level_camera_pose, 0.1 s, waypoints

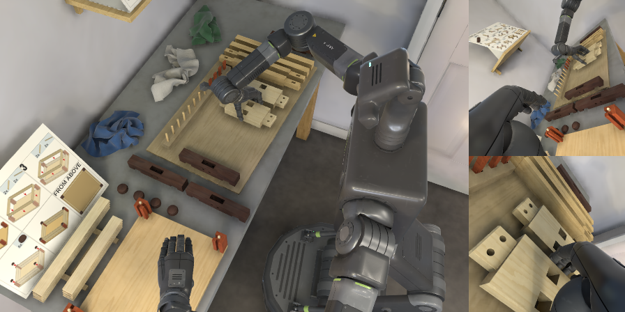R 10 1186 995, 18 98 -10, 49 0 87, 74, tips 16 3 125, 21 92 125, 4 92 125, -12 92 121, -27 86 110. L -149 960 330, -14 90 42, -5 42 -91, 96, tips 15 12 123, 21 -106 124, 4 -106 125, -13 -107 122, -28 -104 102. Base. Camera 1223, -3 83 55, 100 3 0
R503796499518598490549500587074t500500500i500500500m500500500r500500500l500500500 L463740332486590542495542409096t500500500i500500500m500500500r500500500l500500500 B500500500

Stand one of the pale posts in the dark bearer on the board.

R503789499518598490549500587060t499530498i500486501m500491500r501495500l499503499 L451740335486590541496541409096
